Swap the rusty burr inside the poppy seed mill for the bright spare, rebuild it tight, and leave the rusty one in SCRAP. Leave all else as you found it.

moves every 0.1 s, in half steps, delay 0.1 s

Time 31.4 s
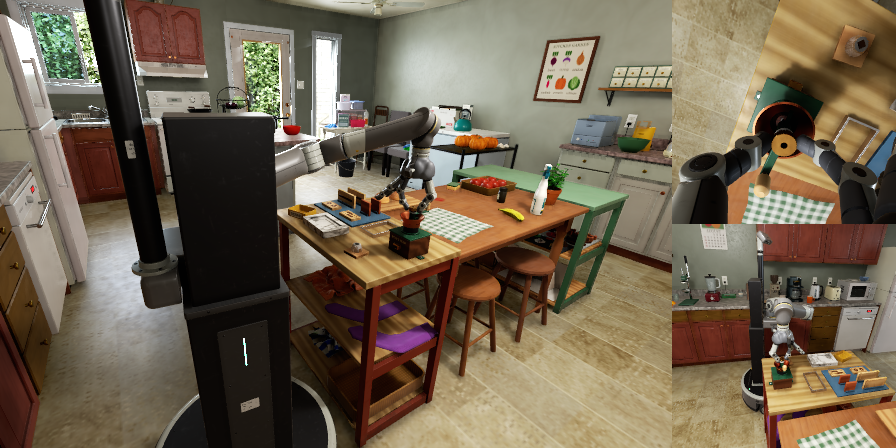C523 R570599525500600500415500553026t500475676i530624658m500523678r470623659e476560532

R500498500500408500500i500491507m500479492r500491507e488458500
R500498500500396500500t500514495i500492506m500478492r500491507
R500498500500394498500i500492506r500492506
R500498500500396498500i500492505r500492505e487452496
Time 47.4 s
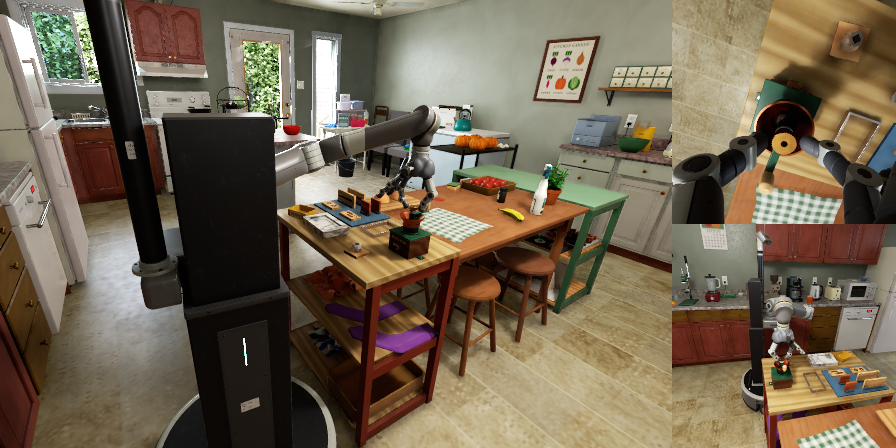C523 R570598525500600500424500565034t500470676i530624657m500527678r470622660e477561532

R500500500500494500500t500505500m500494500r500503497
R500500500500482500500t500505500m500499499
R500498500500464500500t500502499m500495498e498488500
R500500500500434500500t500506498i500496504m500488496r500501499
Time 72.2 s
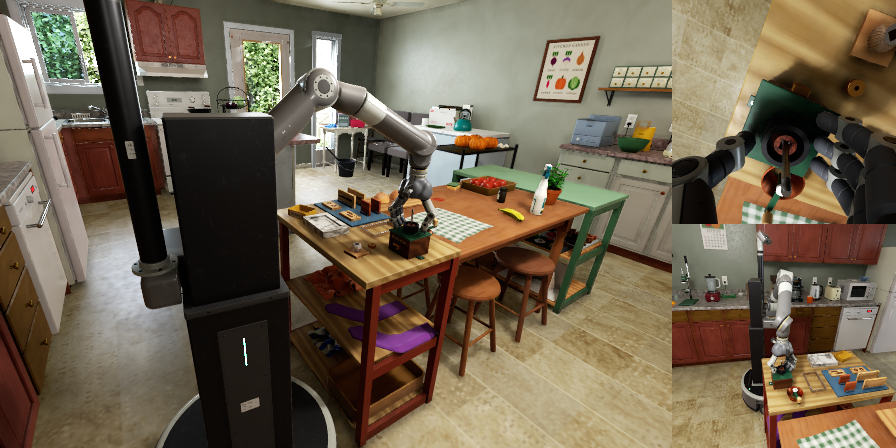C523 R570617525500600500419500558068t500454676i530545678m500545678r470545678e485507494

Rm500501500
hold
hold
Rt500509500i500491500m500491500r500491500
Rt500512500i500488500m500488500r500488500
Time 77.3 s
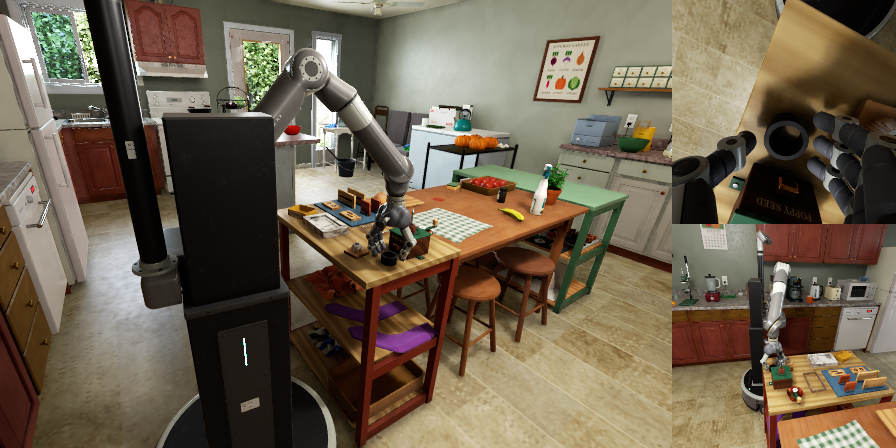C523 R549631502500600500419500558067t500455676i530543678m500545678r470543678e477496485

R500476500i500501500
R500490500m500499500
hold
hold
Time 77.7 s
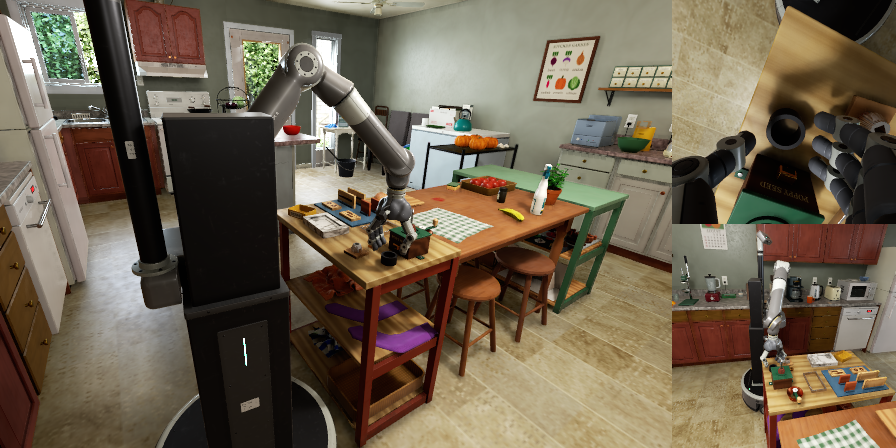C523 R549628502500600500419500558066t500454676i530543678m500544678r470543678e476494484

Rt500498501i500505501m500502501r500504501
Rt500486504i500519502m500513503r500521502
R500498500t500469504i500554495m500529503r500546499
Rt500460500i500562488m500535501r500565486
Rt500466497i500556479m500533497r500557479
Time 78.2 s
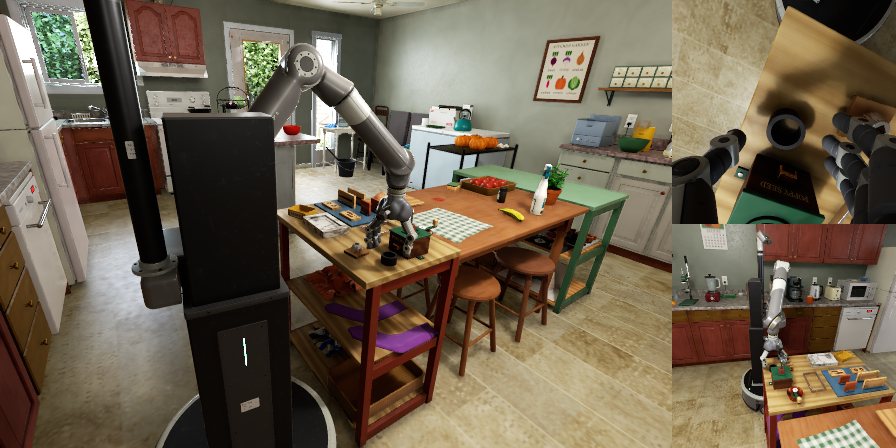C523 R549627502500600500419500558119t500428680i530591677m500570682r470588678e476494484

Rt500478495i500532482r500529485
Rt500490497i500517487r500515488
Rr500508493
hold
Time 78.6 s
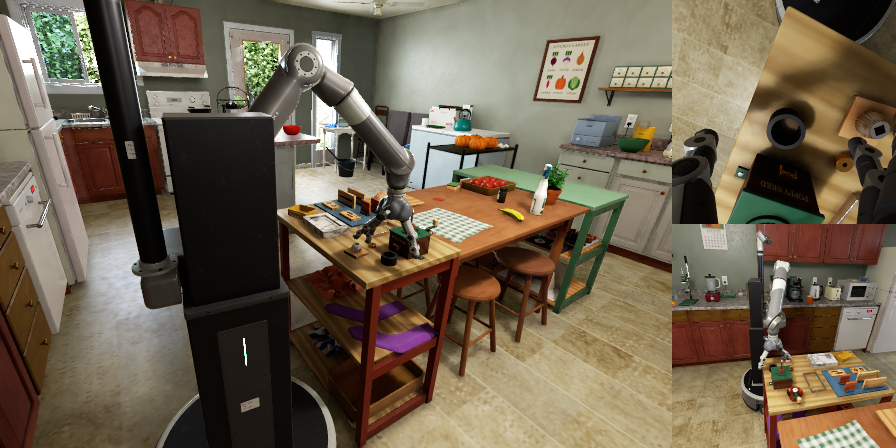C523 R549627502500600500419500558152t500408676i530623658m500590678r470621659e476494484

Rt500508500m500492500
R500498502t500512500m500489500
R503496504500502500500t500511499m500489499
R505494503t500509499m500490499
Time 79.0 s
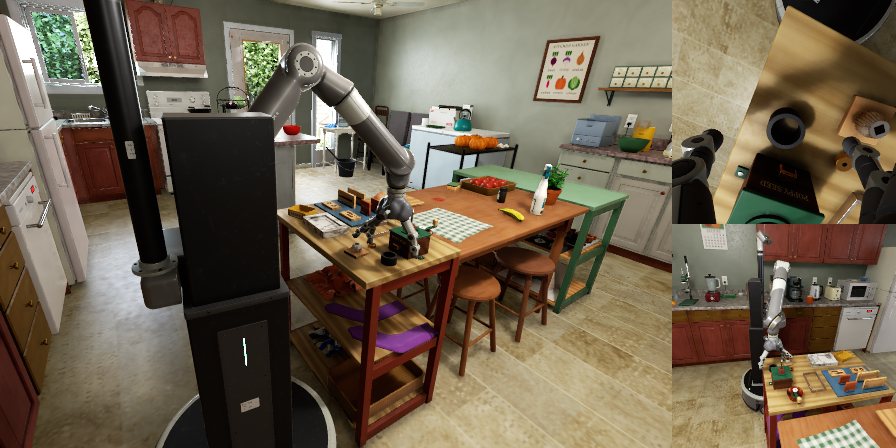C523 R550627502500600500419500559137t500418676i530625657m500579679r470624657e476494484

R505490505500504500500t500507499m500489499
R505488507t500507500m500488500
R507484509500504500500t500507500m500488500
R510482511500508500500t500507500m500487500
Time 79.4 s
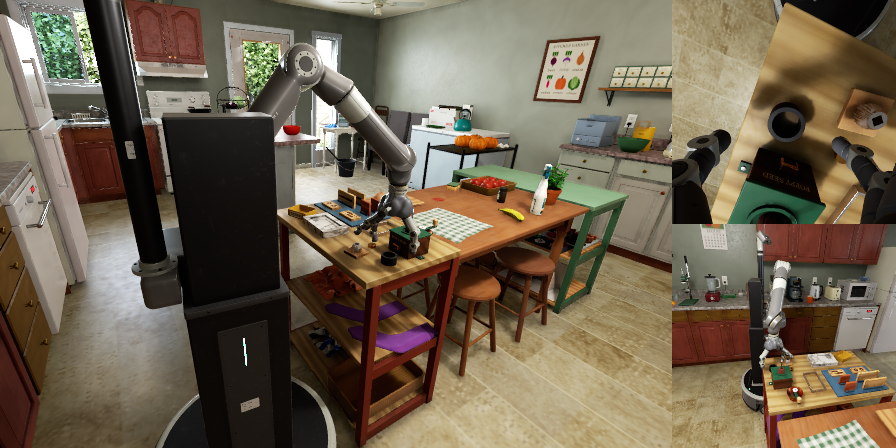C523 R551624504500600500421500561115t500426676i530625657m500565678r470624657e475494485

R512480513500510502500t500508500m500488500
R514478514500510502500t500508500m500488500
R516476516500512500500t500509500m500487498
R515476518500514500500t500509500m500488493
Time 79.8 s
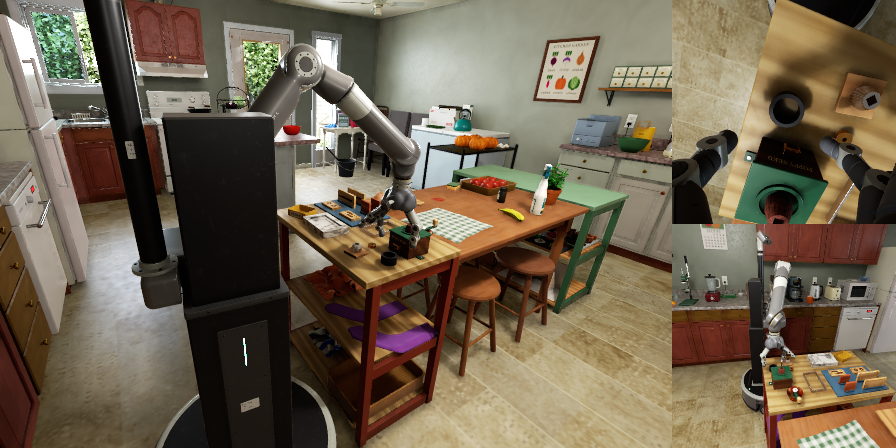C523 R554619507500600500426499567092t500435676i530625657m500550677r470624657e475495486

R515476518500516500500t500510499m500488487e496506515
R517474518500516500500t500510500m500488485e498506514
R517474520500516500500t500510500m500490489e502506512
R517476520502518500500t500510499m500496495e501506510
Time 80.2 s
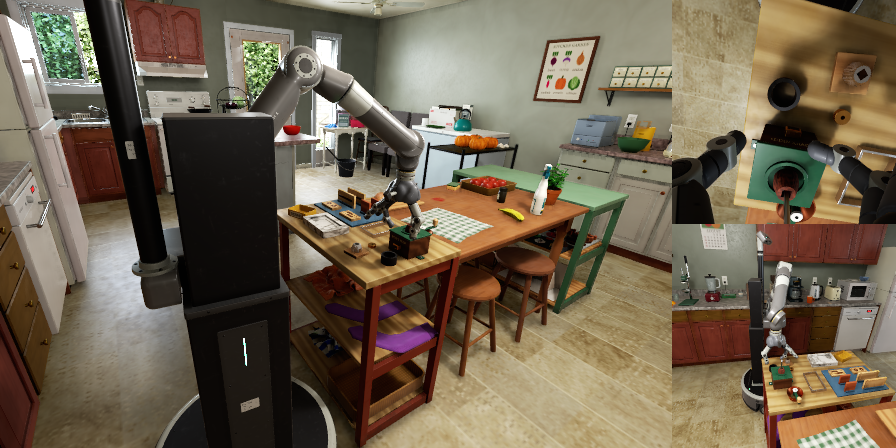C523 R558614511500600501435499576065t500446676i530625657m500533662r470624657e475496489

R517478520502518500500t500512491m500497498
R519478520500518500500t500512487
R519478520500518502500t500512484m500499500
R519480522500518502500t500509492m500499500
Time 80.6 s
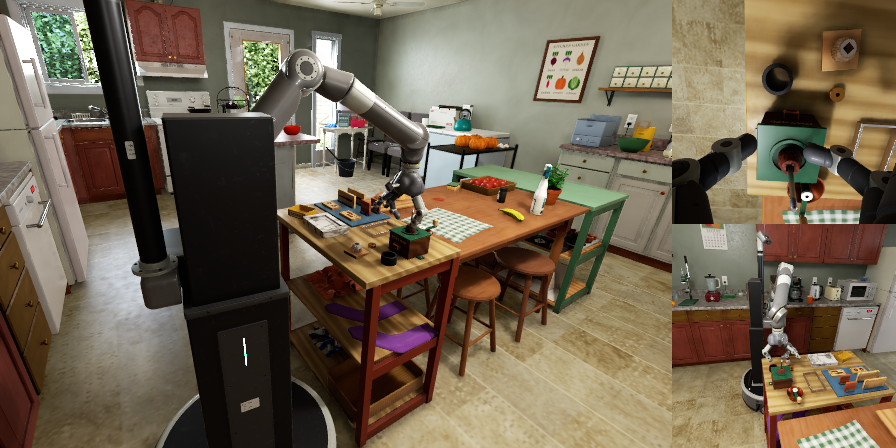C523 R562609516499600501447498585047t500461664i530625657m500531660r470624657e476498491

R519482522500516500500t500501502i500497503m500495499r500497502
R517486522500514500500t500497502i500500501m500499500r500501500
R517492520502512500500t500500497m500501500
R517496518502512500500t500503495i500501499
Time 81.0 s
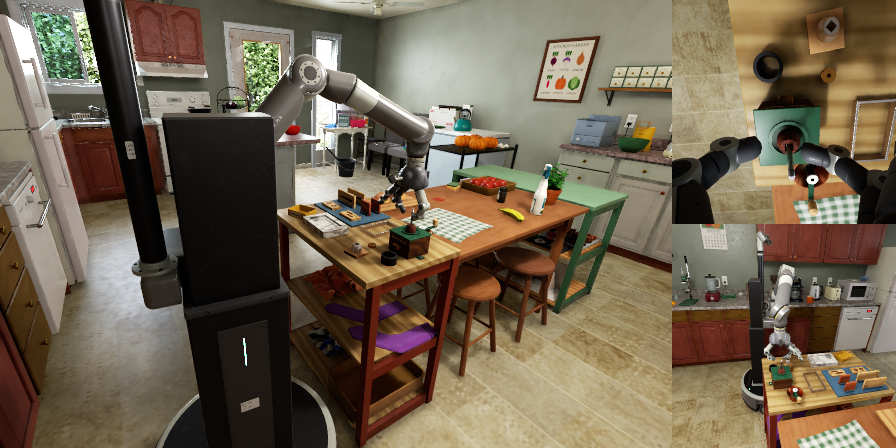C523 R566606521499600502457498590043t500463661i530625657m500529660r470625657e478501494

R514502516500510500500t500504496
R512506515500508500500t500499500i500501499m500498499r500499501
R512512513500508500500t500504498i500499501m500493498r500494505
R509516509502508498500t500501500i500503497m500501501r500499500
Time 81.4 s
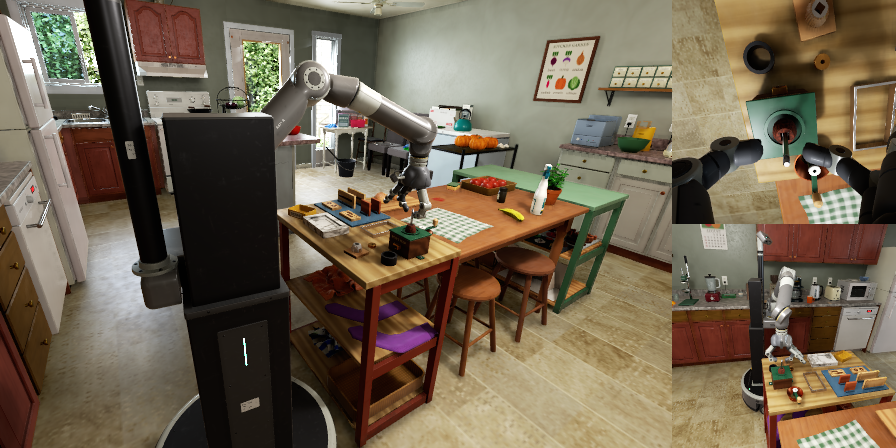C523 R569607524499600502464498593039t500466658i530622660m500528659r470624658e480505496

R507522507502508498500r500501499
R503526506500510500500m500504501
R503528504500508500500i500504496
R502526502502506500500
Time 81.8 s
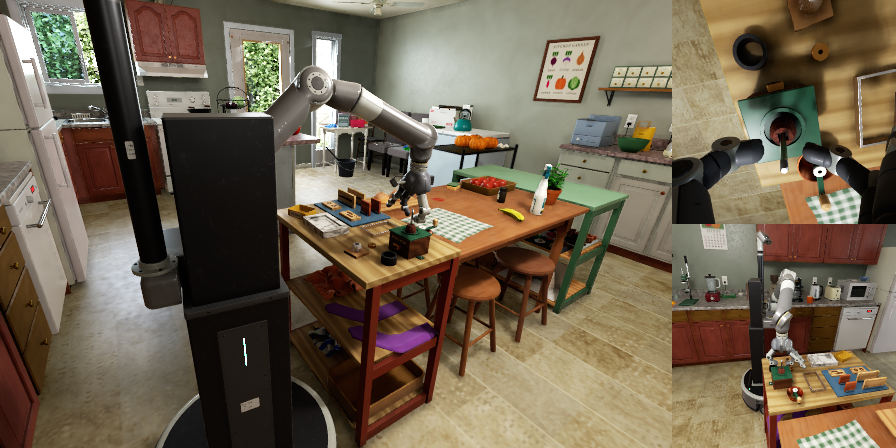C523 R570613525499600502470498595040t500467658i530622660m500530660r470625657e482507498

R500522500502504500500
R500520500500502500500
R500518500
R500516500
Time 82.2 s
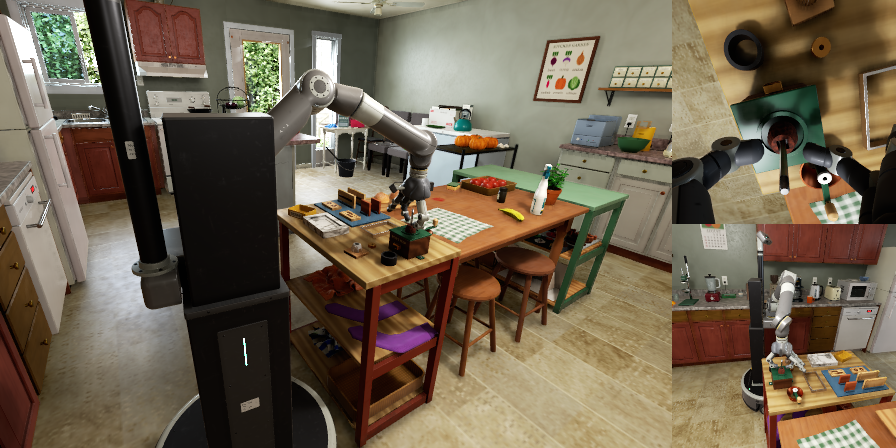C523 R570617525499600503472497596041t500467658i530622659m500531660r470625657e483509499

R500514500
R500512500
R500510500
R500508500
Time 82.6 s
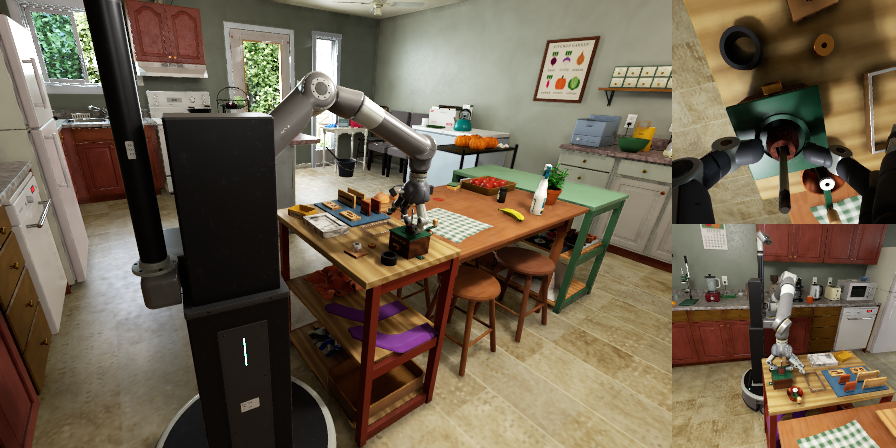C523 R570620525499600503472497596041t500467658i530622659m500531660r470625657e484510499

R500506500
R500504500
R500502500
hold
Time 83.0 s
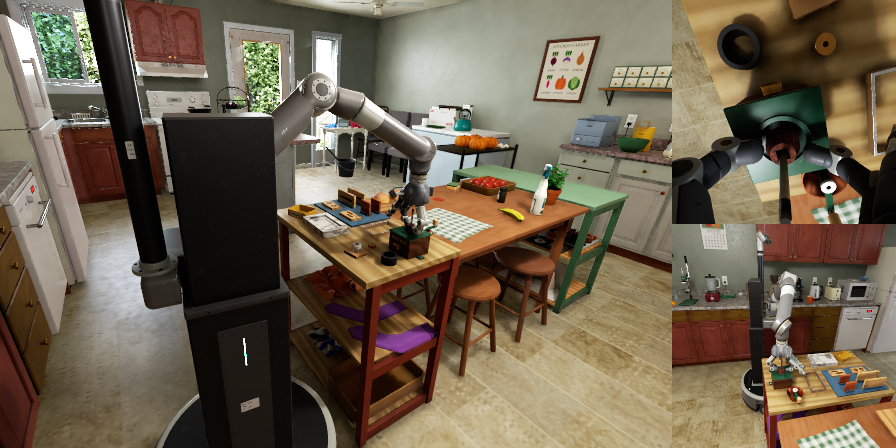C523 R570621525499600503472497596041t500467658i530622659m500531660r470625657e484511499

hold
Rt500505500i500503497m500496500
Rt500506500m500495500
hold
Rt500504500i500503497m500495500
R498500500t500498499m500495500
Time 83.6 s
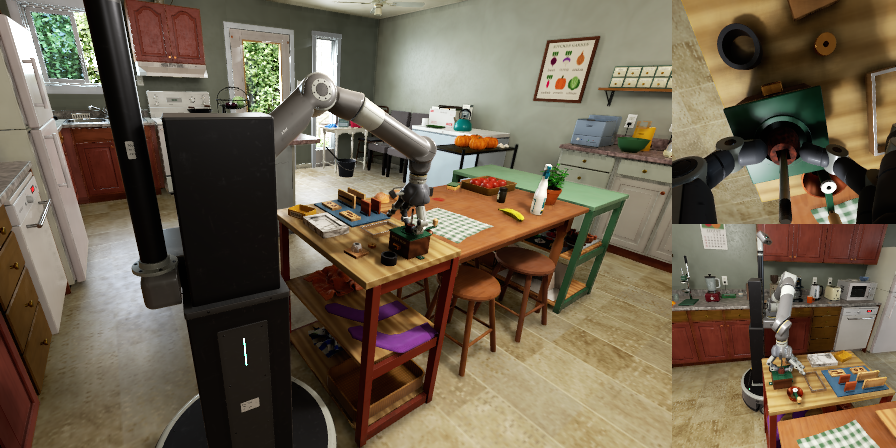C523 R570621525499600503472497596032t500471658i530621660m500526660r470625657e484511499

Rt500501498i500503497m500495498r500499501
Rt500508495i500500499m500486492r500494505
Rt500516493i500497503m500477487r500493506
Rt500518492i500494505m500474485r500492506
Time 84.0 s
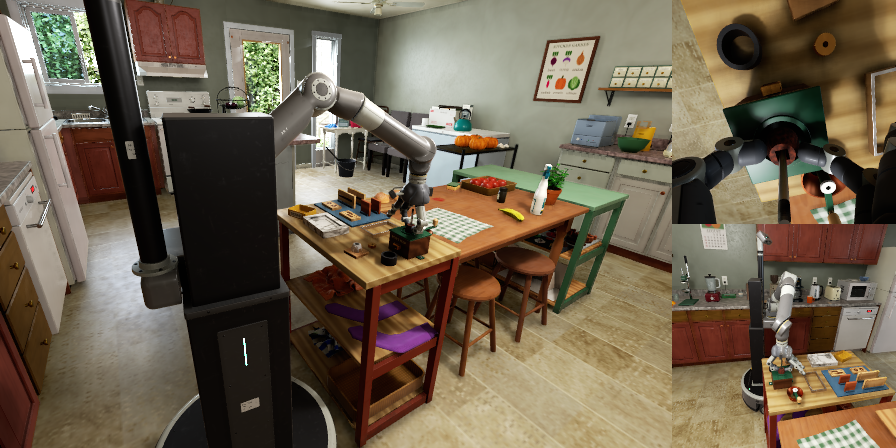C523 R570621525499600503472497596031t500470658i530618662m500524660r470622659e484511499

R500498500t500519491i500494505m500472484r500492506
R500496500t500519491i500493505r500492506
R500494500r500492505
R500492500i500496503r500492505
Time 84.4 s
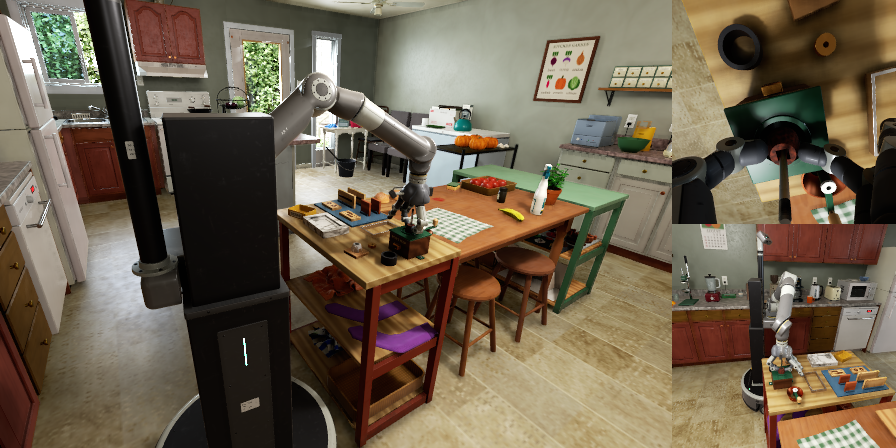C523 R570621525499600502472498596030t500471658i530611668m500525661r470612667e484511499

R500486500i500495503r500492505
R500478500i500497502r500492505
R500468500t500519489r500492505
R498462500i500498501r500492504
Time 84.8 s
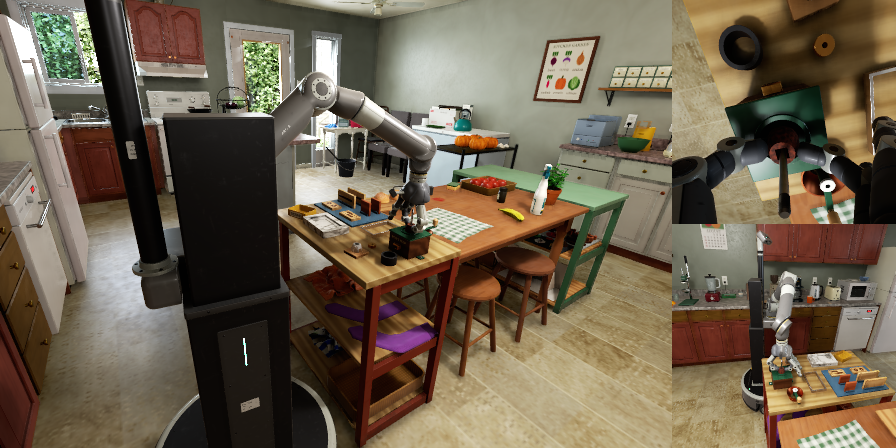C523 R570619525499600502472497596029t500471659i530607671m500524661r470602673e483509499

R498460498t500520490i500498501m500474485
R501466496t500512496m500484493
R501456496t500512496i500498501m500483492r500498501
R500452498t500513494i500497501m500480488
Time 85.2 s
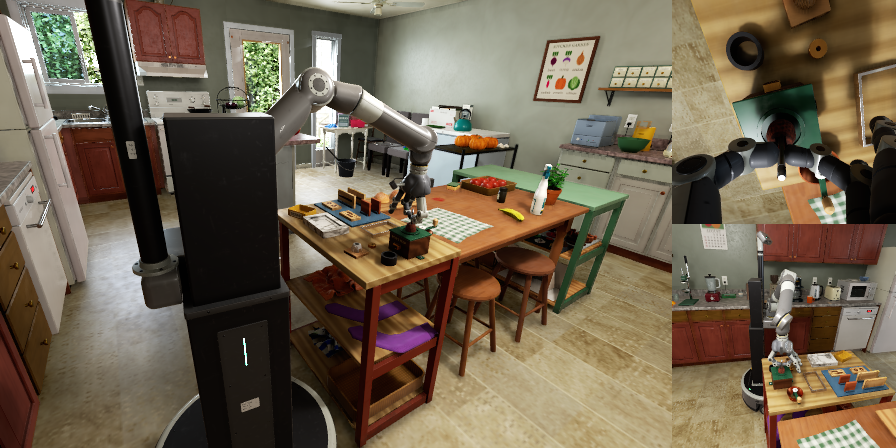C523 R570611526499600503472497596002t500484655i530605672m500510656r470596676e482507497

R500452498t500515492m500477485
R500450498t500516491i500497501m500475483r500499500
R498452498t500516491i500495502m500475482
R498452498t500516490i500495502m500474480
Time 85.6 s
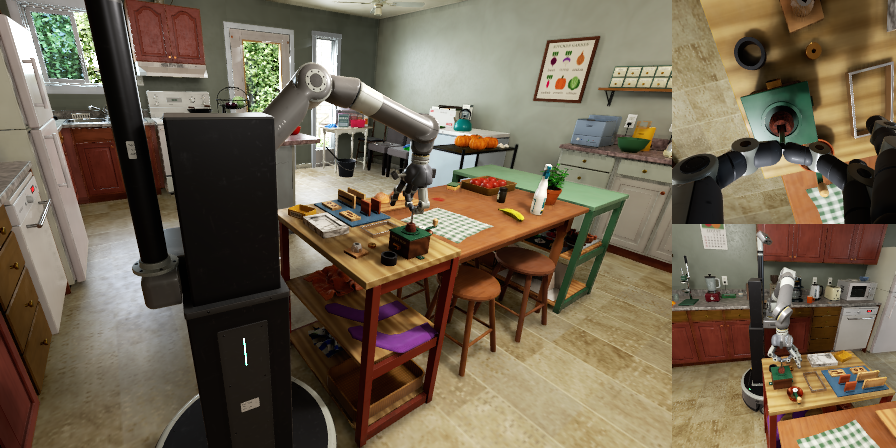C523 R570602525499600503472497596000t500486657i530600674m500508659r470594676e480504495

R498468500t500516491i500495502m500479486
R498488500
hold
Rm500478485
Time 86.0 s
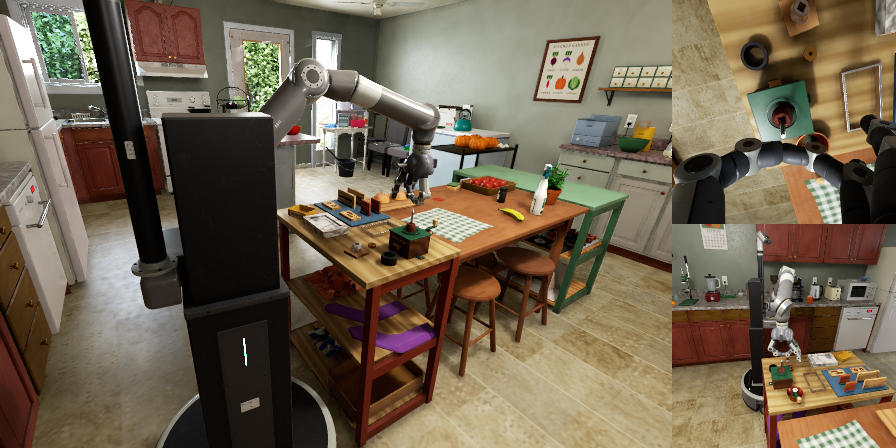C523 R570596525500600503472497596000t500489656i530595676m500505657r470594676e479503494

Rm500477485
R500500500
R500502500t500510493i500504498m500484489r500505498
R500508500t500494498i500517491m500503497r500517491
R500512500t500480501i500521488m500522502r500519489
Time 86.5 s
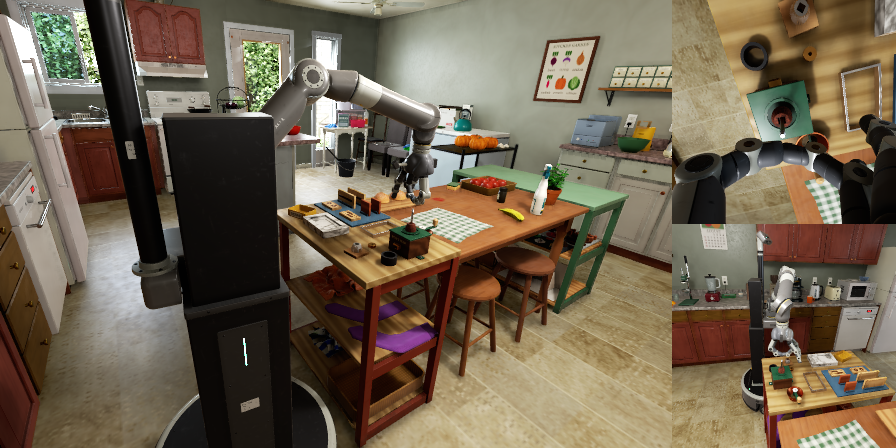C523 R570596525499600503472497596000t500489656i530597675m500506658r470597675e479503495

R500514500t500477503i500521486m500527503r500520487
R498514500i500515489r500517487
R498514500t500490502i500510492m500511501r500511491
R500522500r500506495
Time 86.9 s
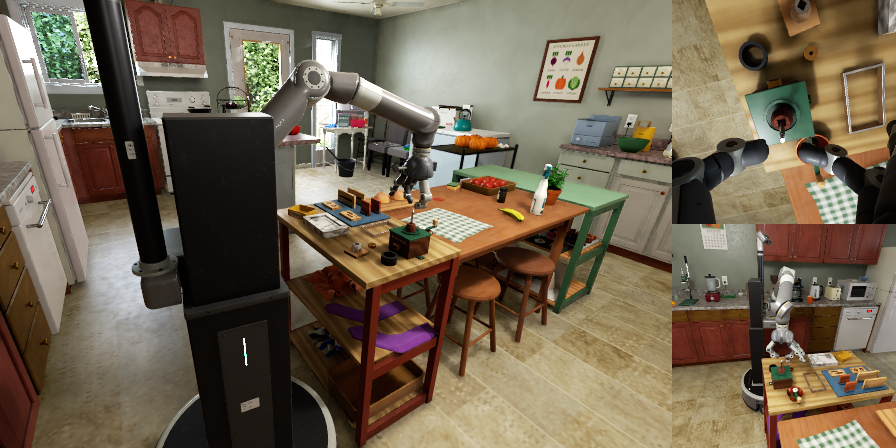C523 R570600525499600503472497596039t500468659i530622659m500530660r470621660e480504495

R500536500t500499500m500501500
R500544500t500500499m500499500
R500546498
R500544498t500501500i500503497
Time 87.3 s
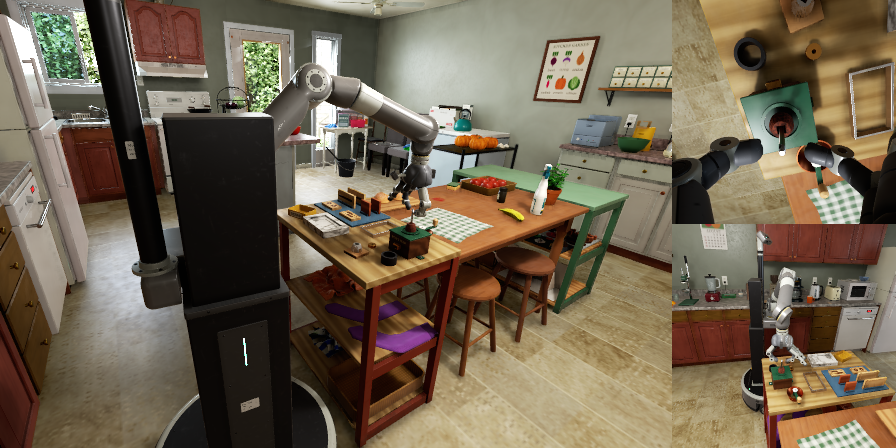C523 R570608525499600503472497596043t500466658i530623659m500532660r470625657e482506497

R500540500m500499500
R500536500t500501500
R500534500
R500526500
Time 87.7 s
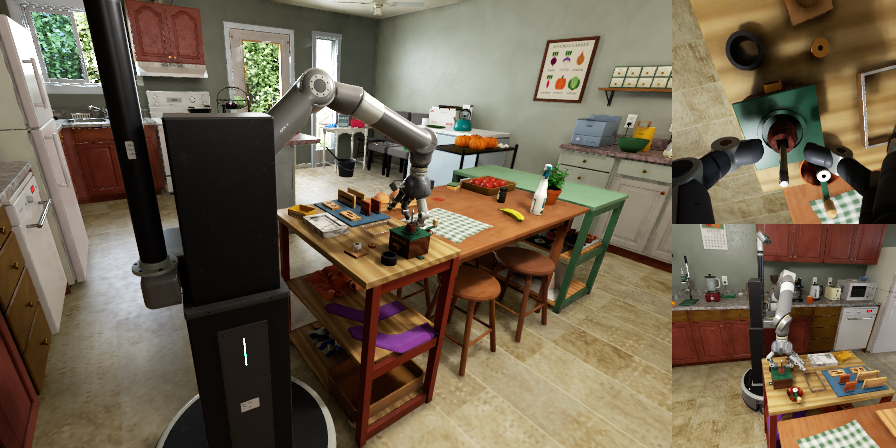C523 R570617525499600503472497596041t500466658i530623659m500531660r470625657e484509498

R500518500
R500510500
hold
R500500498
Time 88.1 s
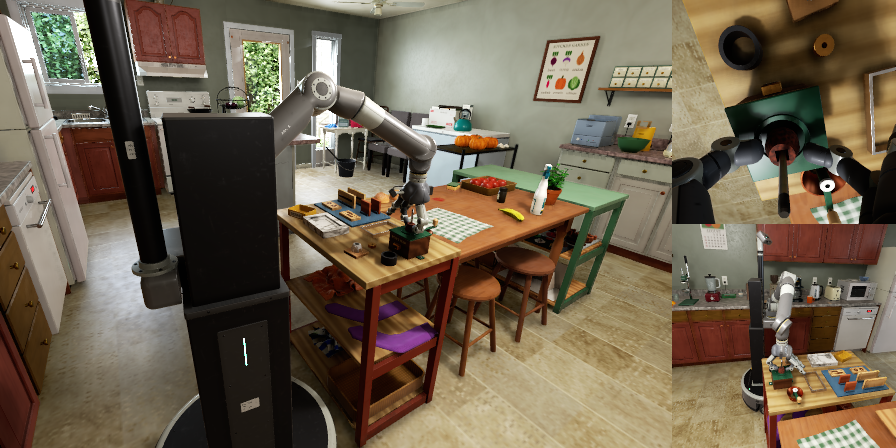C523 R570620525499600503472497596041t500467658i530623659m500531660r470625657e484510498

hold
hold
hold
Rt500506500i500502498m500495500
hold
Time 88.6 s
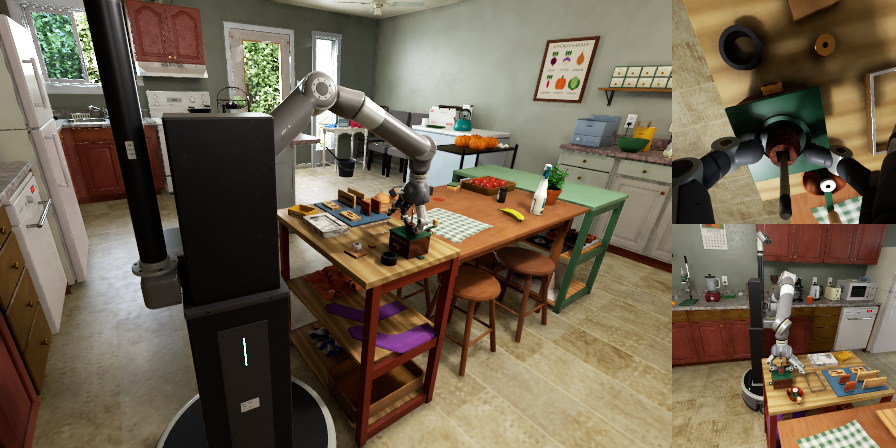C523 R570620525499600503472497596039t500467658i530622659m500530660r470625657e484510498

Rm500495500
Rt500501500m500495500
Rt500499499m500499499
Rt500506497i500501499m500488495r500496504
Rt500513494i500497502m500479489r500493506
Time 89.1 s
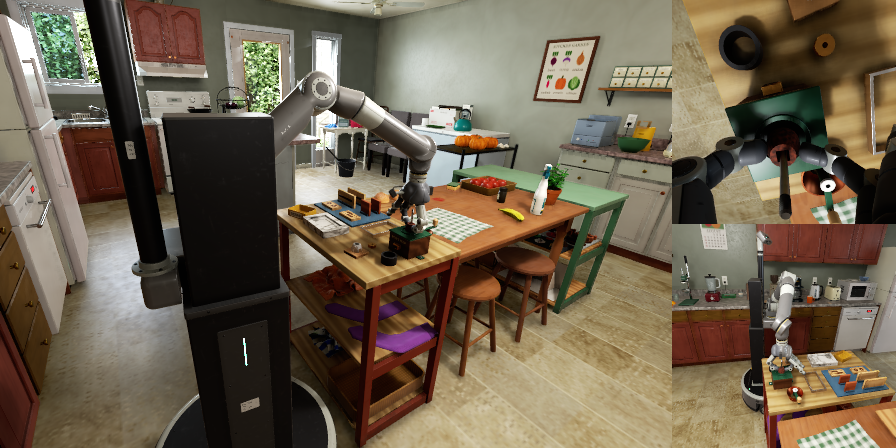C523 R570620525499600503472497596031t500471658i530621660m500525659r470624657e484510498

R500500500t500517492i500493505m500474486r500493506
Ri500493506r500492506
R500498500500498500500t500519491i500495503m500473485r500492506
R500496500500496500500i500498501m500472485r500492506
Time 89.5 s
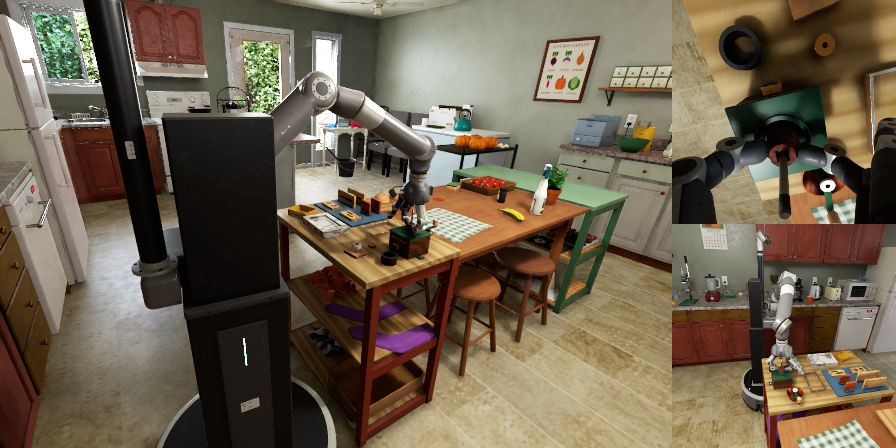C523 R570620525499600502471497596030t500471658i530611668m500524660r470615665e484510498

R500494500500494500500i500497502r500492505
R500492500500494500500i500493504r500492505
R500486500500496500500r500492505
R500480500500496500500m500472483r500492504
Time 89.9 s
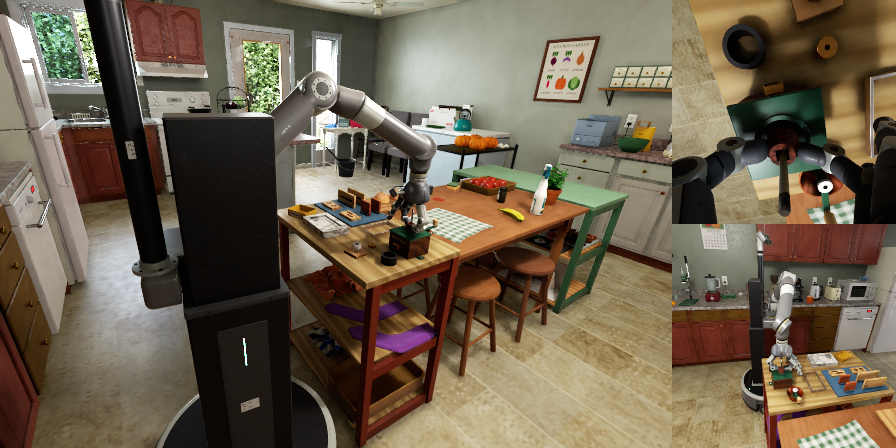C523 R570620525499600502468498595029t500471659i530604672m500524661r470605671e484510498

R500478500500496500500i500495502r500494503
R500480500500496500500i500495502r500496502
R500480500t500519489i500495502r500495502
Ri500495502
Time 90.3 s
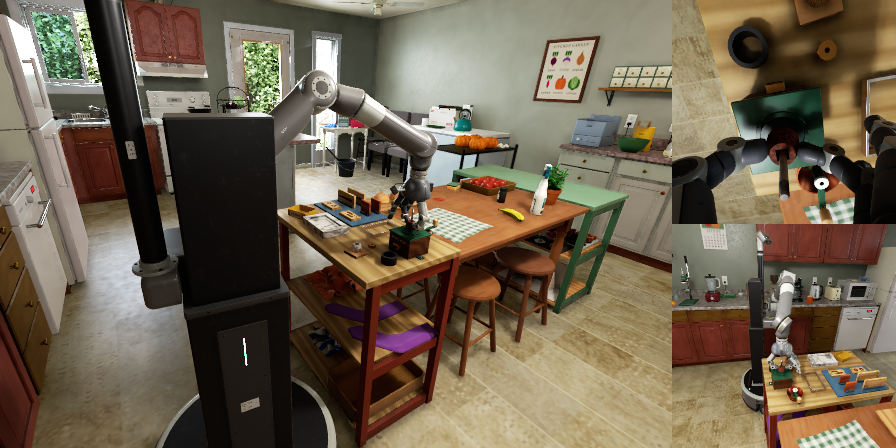C523 R570617525499600502465498594029t500471659i530598675m500524661r470598675e484509497

hold
hold
R500486500
R500478500
R500468500
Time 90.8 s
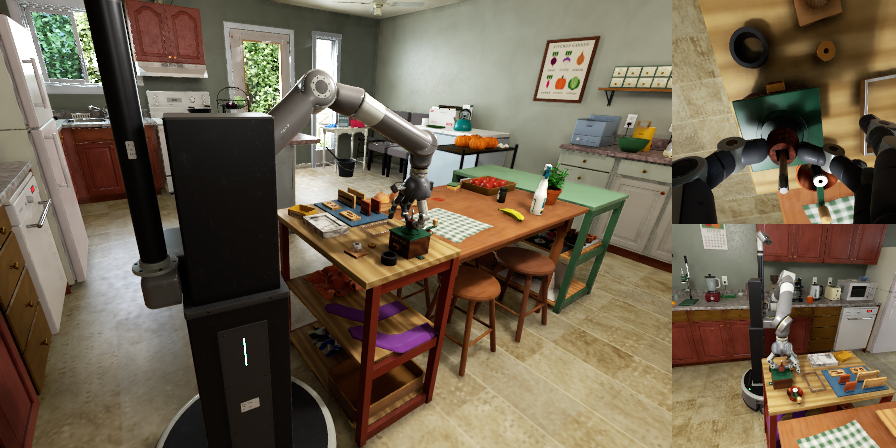C523 R570615525499600502465498594029t500471659i530595676m500524661r470595676e484508497

R500460500
R500454500
R500452498
R500454500
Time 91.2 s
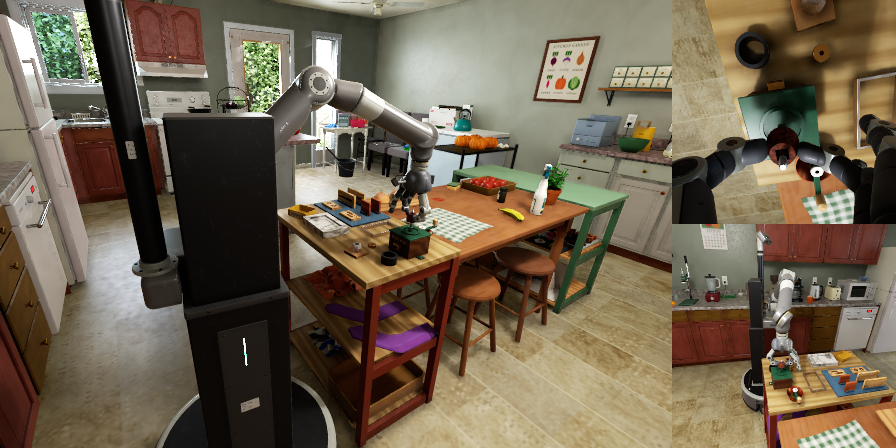C523 R570608525499600502465498594029t500471659i530595676m500524661r470595676e482506495

R500454500
R500454500
R500456500
R500462500
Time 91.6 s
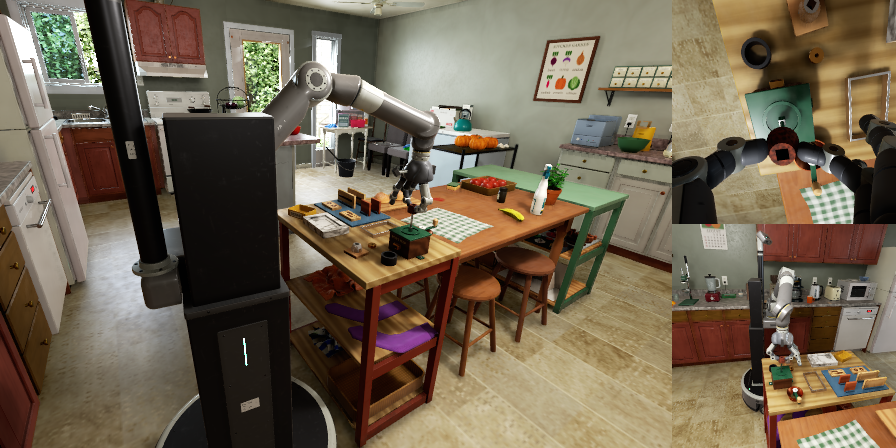C523 R570600525499600502465498594029t500471659i530595676m500524661r470595676e480503494

R498474498500500500500
R498500498500500500500
hold
hold
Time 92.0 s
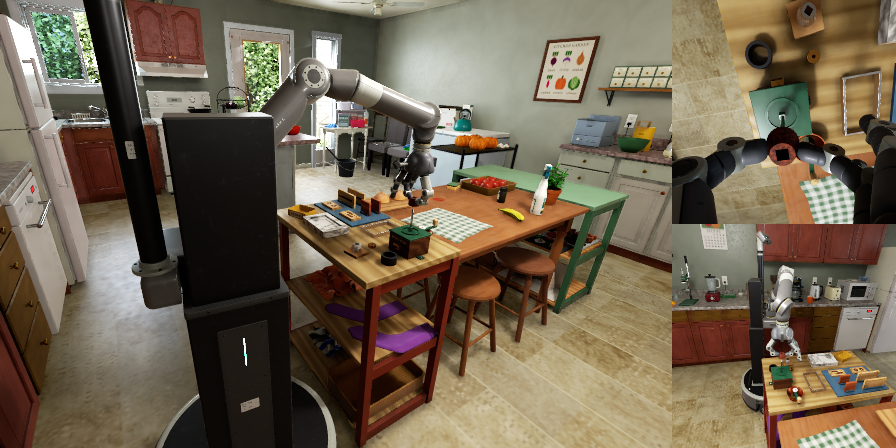C523 R570596525499600502465498594029t500472659i530595676m500524661r470595676e480502493

R500498500
R498498500
R495494505
R485488512
R467488525
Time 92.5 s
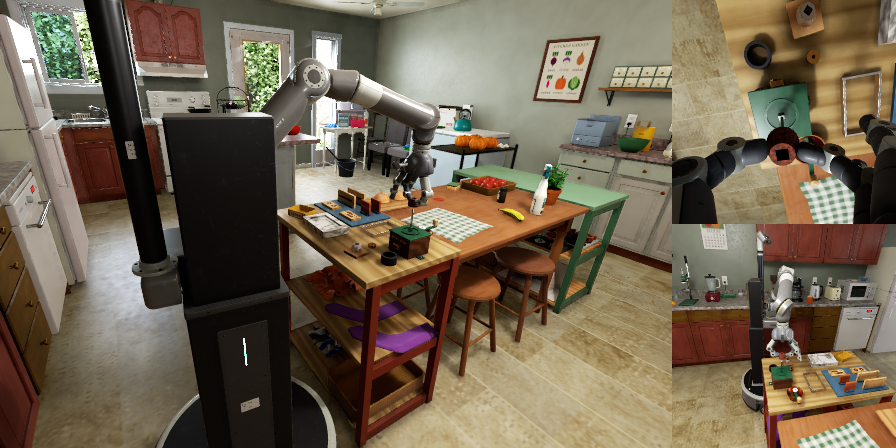C523 R569596526499600502465498594029t500472659i530595676m500524661r470595676e479502494

R449494539502500500500
R433502556502500502500e456480516
R420506563502502502500e450482519
R414512568502502502500
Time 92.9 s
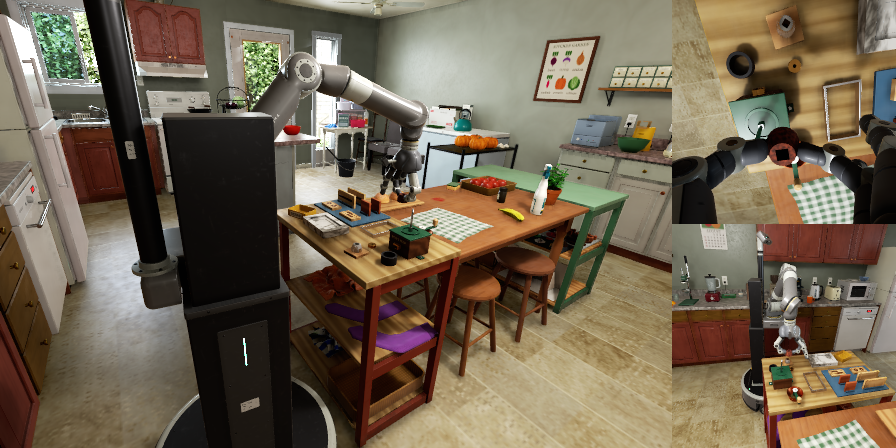C523 R557595536499600504466496594029t500472659i530595676m500524661r470595676e469497497

R412514568504502501500
R412516568
R413518570504502501500
R413520570505502503500
